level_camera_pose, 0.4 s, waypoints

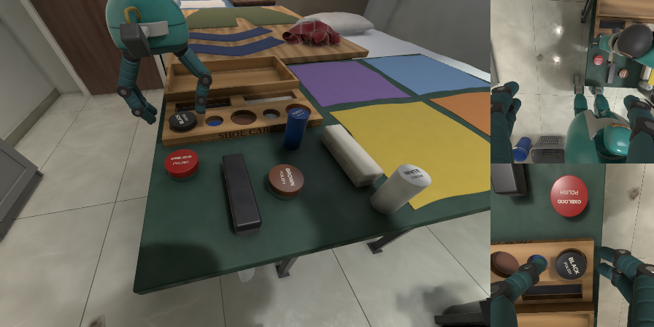R -119 170 278, -1 100 0, -98 -1 -22, 64, tips 0 -41 146, 12 40 147, -12 40 147. L -238 -213 168, 0 100 0, 98 0 21, 126, tips 0 75 145, 12 -74 147, -12 -74 147. Base. Head -12 48. Camera 1042, 0 74 67, 100 0 0
R470543319499600500402499478064t500500500i500500500m500500500 L440447292500600500598500521126t500500500i500500500m500500500 B500500500 E500500

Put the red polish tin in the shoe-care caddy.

R474544301499600500402499478064
